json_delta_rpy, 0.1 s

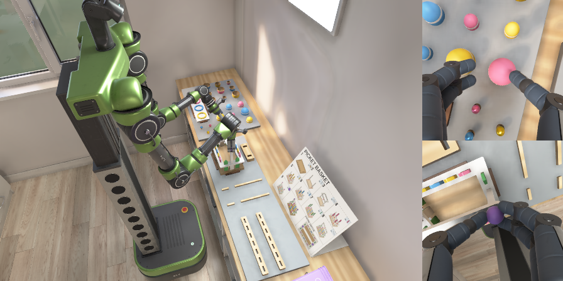R 473 -11 970, -2 -9 -100, -26 -96 9, 11, tips 0 -14 141, 12 15 146, -12 12 145. L 530 367 867, 45 18 -87, 16 -98 -12, 43, tips 0 31 145, 12 -30 146, -12 -29 146. Base. Camera 178 -983 2070, 13 69 -71, 96 -26 -7

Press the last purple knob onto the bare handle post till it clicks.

{"right": {"position": {"x": -0.5, "y": 0.3, "z": 2.1}}, "left": {"grip": 0.35}}
